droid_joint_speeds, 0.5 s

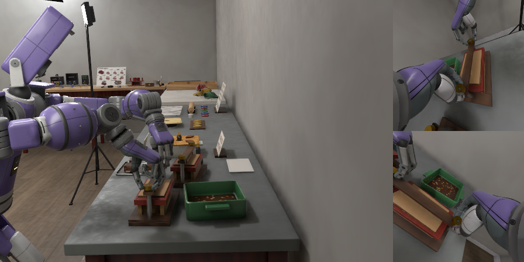R joints 121 67 -93 114 65 -66 52, 535 -261 118, 0 1 -100, 100 2 0, 19, tips 13 28 124, 23 63 125, 6 62 125, -11 43 56. L joints 108 23 -75 88 80 -65 4, 551 -51 119, 0 1 -100, -50 87 1, 18, tips 15 -32 124, 24 -66 126, 6 -64 125, -10 -42 57. Torso joints 431. Base. Camera 678 -1327 490, 0 98 -20, 100 0 -3

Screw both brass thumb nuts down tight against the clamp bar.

[-0.03, -0.53, 0.02, -0.17, -0.16, -1.17, 1.74, 0.95, 0.004, 0.000, 0.000, 0.000, 0.000, 0.000, 0.000, 0.000, 0.000, 0.000, 0.000, 0.000, 0.06, -0.48, 0.13, -1.13, 0.88, -0.76, -2.29, 0.96, 0.000, 0.008, 0.003, -0.001, -0.004, 0.002, 0.000, -0.003, 0.001, 0.000, -0.003, -0.003, 0.002, 0.000, 0.000, 0.000]
